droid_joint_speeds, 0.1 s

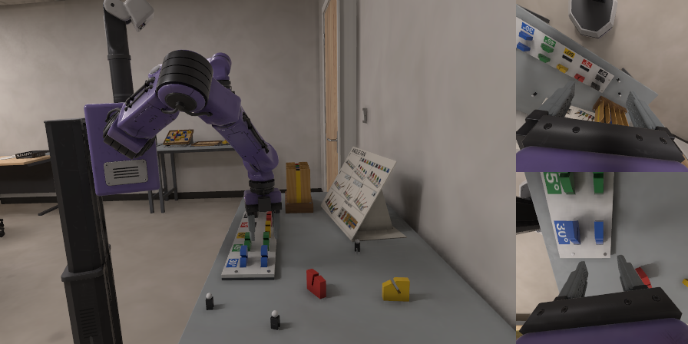R joints 140 59 18 127 78 64 -46, 388 -289 120, 0 1 -100, 98 -18 0, 55. L joints 153 47 56 116 98 109 -159, 386 175 407, 0 0 -100, 0 100 0, 94. Torso joints 818. Base. Camera 130 -1172 472, 27 95 -19, 96 -28 -5

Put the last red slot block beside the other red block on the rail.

[-0.15, 0.00, -0.02, -0.84, 0.41, 0.11, -1.57, 0.42, -0.01, 0.00, 0.00, -0.01, 0.00, 0.00, -0.01, 0.00, 0.000, 0.000, 0.000, 0.00]
